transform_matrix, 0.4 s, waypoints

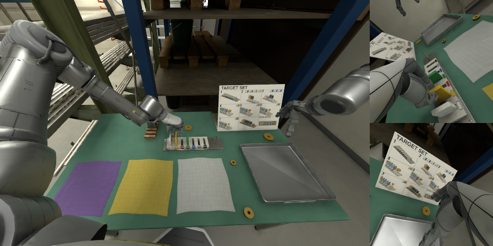R 594 -345 253, 0 0 -100, 99 -14 0, 104, tips 9 -10 133, 25 112 135, 7 113 135, -11 113 131. L 577 143 96, 1 1 -100, -25 97 1, 0, tips 17 -40 134, 18 -60 135, 7 -49 68, -11 -46 60. Base. Head 10 44. Camera 137 13 636, 71 13 -70, 18 -98 0
right matrix: 0.135 0.991 0.000 0.594 0.991 -0.135 0.000 -0.345 0.001 0.000 -1.000 0.253; gripper: 0.104; thumb: 0.009 -0.010 0.133; index: 0.025 0.112 0.135; middle: 0.007 0.113 0.135; ring: -0.011 0.113 0.131
left matrix: -0.968 -0.251 0.015 0.577 -0.251 0.968 0.009 0.143 -0.016 0.005 -1.000 0.096; gripper: 0.000; thumb: 0.017 -0.040 0.134; index: 0.018 -0.060 0.135; middle: 0.007 -0.049 0.068; ring: -0.011 -0.046 0.060
base: 0.000 0.000 0.000
head: 0.176 0.768

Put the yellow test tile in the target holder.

right matrix: 0.135 0.991 0.000 0.594 0.991 -0.135 0.000 -0.345 0.000 0.000 -1.000 0.253
left matrix: -0.968 -0.251 0.015 0.576 -0.251 0.968 0.009 0.144 -0.016 0.005 -1.000 0.086; thumb: 0.018 -0.055 0.128; index: 0.020 -0.045 0.128; ring: -0.011 -0.045 0.060
base: 0.001 0.000 0.000
head: 0.176 0.771
